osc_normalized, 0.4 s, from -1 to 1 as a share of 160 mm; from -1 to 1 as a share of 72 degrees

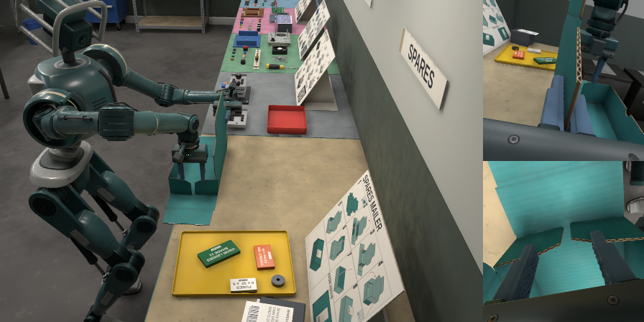R 436 -141 83, 3 0 -100, -100 0 -3, 58. L 519 118 171, -2 -100 2, -100 2 -2, 3. Base. Camera 692 -1364 944, -6 84 -54, 100 7 0

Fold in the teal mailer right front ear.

[0.001, -0.001, -0.009, 0.000, 0.000, 0.000, -0.09, -0.049, 0.106, 0.020, -0.004, 0.016, 0.030, 0.72, 0.000, 0.000, 0.000]
